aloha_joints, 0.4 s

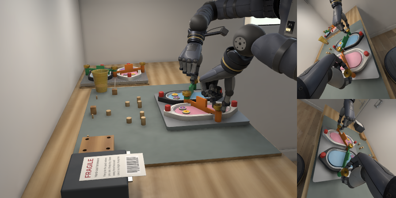R joints 80 61 -92 128 73 -48 11, 419 -127 73, -1 0 -100, 51 86 -1, 11, tips 14 28 124, 15 65 125, 7 44 67, -10 40 59, -21 40 53. L joints 40 55 -44 125 75 -70 -11, 417 145 72, 0 1 -100, -38 92 1, 11, tips 15 -28 124, 15 -66 125, 7 -44 66, -9 -40 59, -21 -39 54. Torso joints 636. Base. Camera 682 869 360, -8 -94 -33, -99 10 -3
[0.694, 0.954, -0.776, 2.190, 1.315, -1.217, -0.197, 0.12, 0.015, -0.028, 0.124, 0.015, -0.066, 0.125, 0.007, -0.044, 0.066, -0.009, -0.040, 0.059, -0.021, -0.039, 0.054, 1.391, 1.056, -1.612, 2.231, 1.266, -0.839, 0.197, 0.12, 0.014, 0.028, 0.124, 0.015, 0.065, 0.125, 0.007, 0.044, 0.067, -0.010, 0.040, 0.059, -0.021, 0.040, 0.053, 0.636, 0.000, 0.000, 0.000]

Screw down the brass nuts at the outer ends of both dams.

[0.843, 0.810, -0.848, 1.917, 1.698, -1.505, -0.979, 0.00, 0.015, -0.033, 0.123, 0.016, -0.062, 0.124, 0.007, -0.045, 0.065, -0.010, -0.042, 0.058, -0.021, -0.040, 0.052, 1.280, 0.936, -1.541, 2.403, 0.703, -1.319, 1.233, 0.00, 0.017, 0.041, 0.121, 0.016, 0.053, 0.122, 0.007, 0.043, 0.064, -0.010, 0.041, 0.057, -0.021, 0.041, 0.051, 0.636, 0.000, 0.000, 0.000]
